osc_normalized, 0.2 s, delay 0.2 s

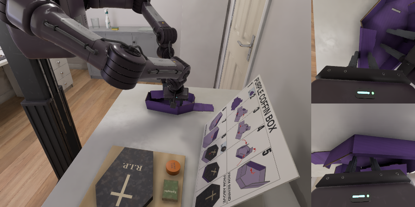R 509 33 818, 9 48 -87, -99 17 -1, 38. L 458 107 853, 0 0 -100, 3 -100 0, 28. Base. Camera 388 -748 1320, 2 84 -54, 100 -3 -2

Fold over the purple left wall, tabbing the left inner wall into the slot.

[0.000, 0.000, 0.000, 0.000, 0.000, 0.000, 0.30, 0.000, 0.000, 0.000, 0.000, 0.000, 0.000, 0.52, 0.000, 0.000, 0.000]
